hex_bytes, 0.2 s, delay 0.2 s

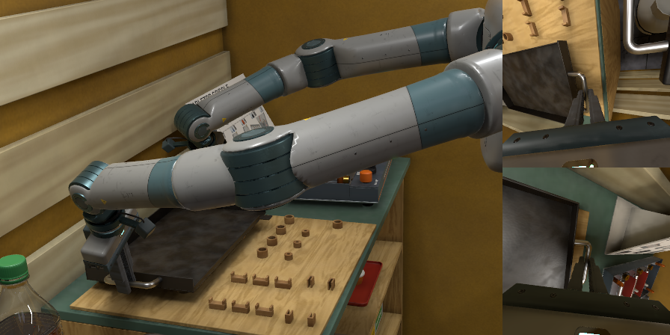R -103 605 1650, 19 85 49, 29 -52 80, 12. L -275 607 1198, 1 90 43, -33 41 -85, 12. Base. Camera 1528, -2 31 95, 100 6 0

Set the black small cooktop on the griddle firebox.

70696D733800800800FFF8D86A06E8800800800FFF800800800
